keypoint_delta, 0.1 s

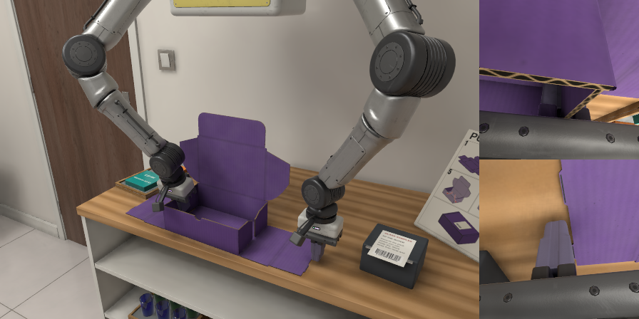R 186 557 741, 1 100 1, -86 0 51, 0. L -174 546 955, 14 96 24, -86 0 51, 2. Base. Camera 581, 0 38 92, 100 1 0

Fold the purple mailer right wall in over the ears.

R500512501498500498498500498 L499501501504500498496500502 B500500500
